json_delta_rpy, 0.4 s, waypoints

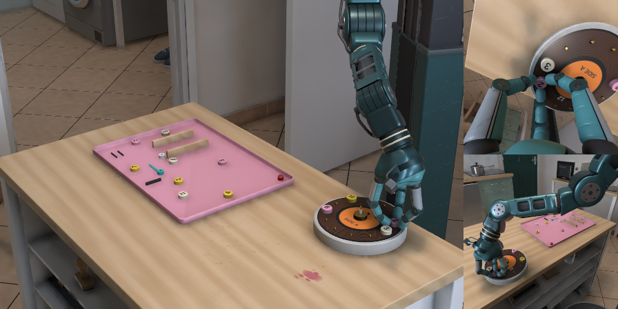R 142 497 46, 0 0 -100, 47 -88 0, 20, tips 0 -17 152, 16 9 153, -16 10 153. Base. Camera 684 1746 860, -15 -88 -45, -98 18 -2

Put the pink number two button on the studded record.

{"arm": {"position": {"x": 3.2, "y": -1.8, "z": 20.3}, "rotation": {"roll": 0.0, "pitch": 0.0, "yaw": -1.2}, "grip": 0.20, "thumb": {"thumb_x": 0.0, "thumb_y": -7.4, "thumb_z": -0.2}, "index": {"index_x": 6.1, "index_y": 3.3, "index_z": -0.3}, "middle": {"middle_x": -6.1, "middle_y": 3.3, "middle_z": -0.4}}}
